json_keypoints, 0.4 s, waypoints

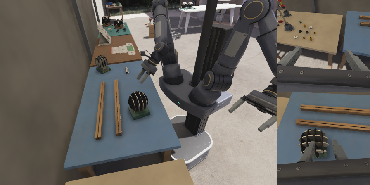R 379 -93 227, 66 -9 -75, -14 -99 0, 43. L 190 430 247, 88 -6 -47, -13 -98 -12, 110. Base. Camera 717 562 694, -35 -71 -61, -87 49 -7
{"right": {"points": [300.0, -81.8, 316.2, 383.4, -61.4, 226.7, 374.6, -123.9, 226.5]}, "left": {"points": [85.0, 436.6, 303.4, 182.0, 365.9, 238.4, 198.9, 493.8, 254.7]}, "base": [0.0, 0.0, 0.000]}

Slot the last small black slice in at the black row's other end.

{"right": {"points": [235.4, -73.3, 349.4, 321.5, -34.6, 259.9, 307.5, -133.9, 259.6]}, "left": {"points": [84.2, 436.3, 303.5, 181.2, 365.6, 238.6, 198.1, 493.5, 254.9]}, "base": [-0.1, 0.0, 0.000]}
